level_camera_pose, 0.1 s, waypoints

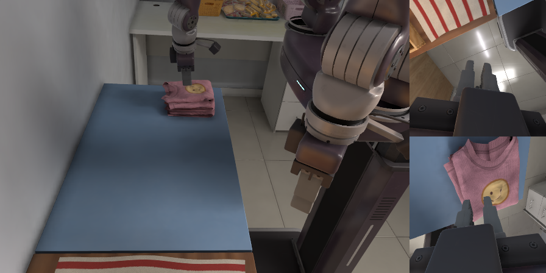R -21 472 922, 7 95 30, -6 -29 95, 20. L 172 341 317, 0 100 0, 52 0 85, 15. Base. Camera 1391, 4 60 80, 100 -7 0
R495618480507595530494471595020 L543585329500600500552500585015 B500500500

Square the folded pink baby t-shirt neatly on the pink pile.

R494620478508594535494466594020 L543585329500600501553499585015
